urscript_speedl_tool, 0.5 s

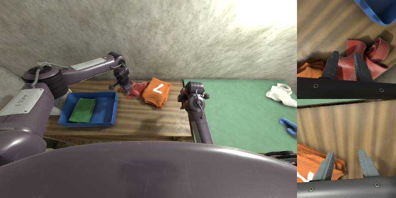R 211 628 321, 0 99 14, 0 14 -99, 44. L -157 662 440, -4 100 6, -63 -7 77, 28. Base. Head 0 60. Camera 780, 0 87 50, 100 0 0

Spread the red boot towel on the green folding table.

speedl(in_tool([-0.001, 0.000, 0.000, 0.00, 0.00, 0.00]), a=5) # right
rq_move(153) # right
speedl(in_tool([-0.021, 0.021, 0.047, 0.00, 0.00, -0.01]), a=5) # left
rq_move(191) # left
set_base([0.000, 0.000, 0.000])
set_head([0.00, 0.00])
